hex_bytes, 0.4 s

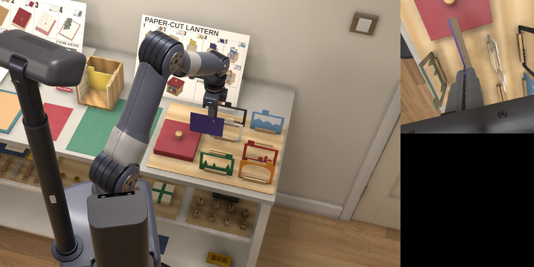R 114 1388 1305, 1 100 0, 23 0 97, 1. Base. Camera 1583, 4 75 66, 100 -5 0

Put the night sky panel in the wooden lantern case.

BE99615E6800800800FF6800800800
